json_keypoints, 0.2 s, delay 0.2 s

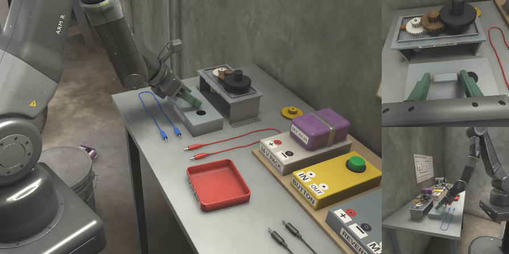R 568 38 60, 68 -24 -69, -34 -94 0, 57. Base. Camera -48 -582 593, 57 57 -59, 71 -70 1
{"arm": {"points": [486.4, 66.9, 143.6, 580.8, 74.1, 60.3, 554.6, 1.5, 60.2]}, "base": [0.0, 0.0, 0.000]}

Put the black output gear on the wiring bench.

{"arm": {"points": [500.5, 56.1, 191.8, 592.6, 57.3, 108.5, 570.9, -3.1, 108.4]}}
